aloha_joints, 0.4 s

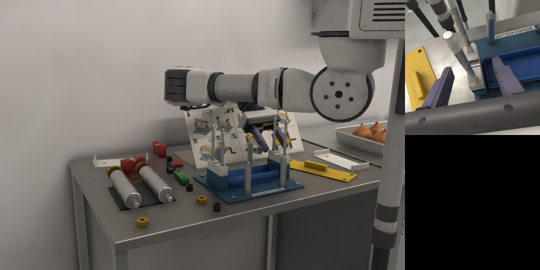R joints 8 88 99 98 -134 -107 -64, 401 -311 91, -57 56 -60, 71 70 -2, 58. Torso joints 688. Base. Camera 266 776 400, 30 -92 -25, -95 -31 0
[0.140, 1.537, 1.726, 1.704, -2.337, -1.863, -1.116, 0.53, 0.688, 0.000, 0.000, 0.000]

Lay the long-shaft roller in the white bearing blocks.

[0.128, 1.645, 1.616, 1.724, -2.481, -1.927, -1.187, 0.53, 0.688, 0.000, 0.000, 0.000]
